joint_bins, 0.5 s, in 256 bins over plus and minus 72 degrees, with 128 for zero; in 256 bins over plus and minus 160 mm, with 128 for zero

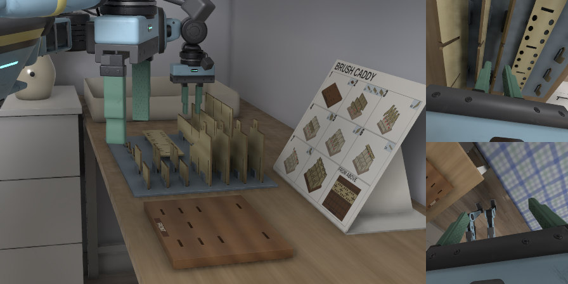R joints 145 54 -89 108 -70 105 -124, 462 -276 1041, 0 1 -100, 0 -100 -1, 110. L joints 109 90 -76 77 90 -92 -82, 396 685 867, -1 0 -100, -93 -36 1, 22. Torso joints 339. Base. Camera 637 -994 1200, -10 96 -24, 99 11 2

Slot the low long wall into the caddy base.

128 128 128 128 128 128 128 255 122 129 124 129 132 138 128 52 128 128 128 128
